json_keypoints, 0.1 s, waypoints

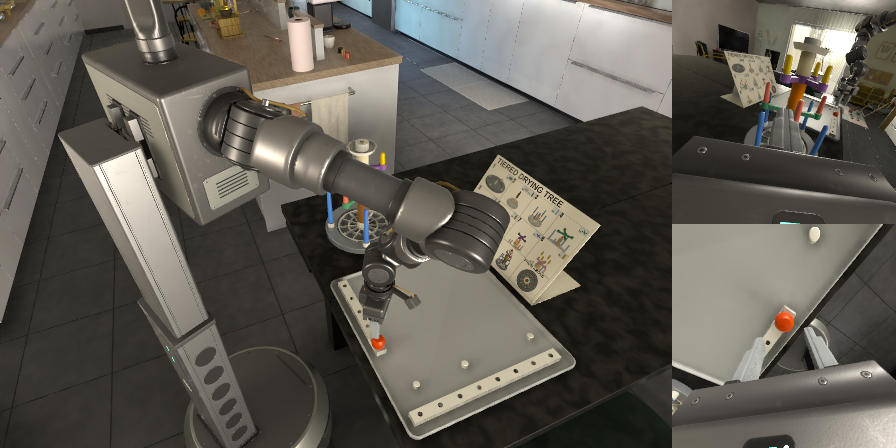R 216 -419 906, 0 0 -100, -91 -43 0, 55. L 579 130 1029, 6 -100 0, -100 -6 0, 0. Base. Camera -272 -827 1753, 52 57 -64, 71 -70 -5
{"right": {"points": [215.7, -418.7, 1026.0, 249.7, -403.2, 906.0, 181.7, -435.2, 906.1]}, "left": {"points": [571.4, 249.6, 1029.4, 568.9, 129.2, 1029.0, 588.8, 130.5, 1029.0]}, "base": [0.0, 0.0, 0.000]}

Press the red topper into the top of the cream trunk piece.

{"right": {"points": [214.9, -419.5, 1019.5, 249.1, -403.9, 899.5, 181.0, -435.9, 899.5]}, "left": {"points": [572.6, 250.4, 1027.2, 569.8, 130.0, 1028.3, 590.2, 131.2, 1028.3]}, "base": [0.0, 0.0, 0.001]}
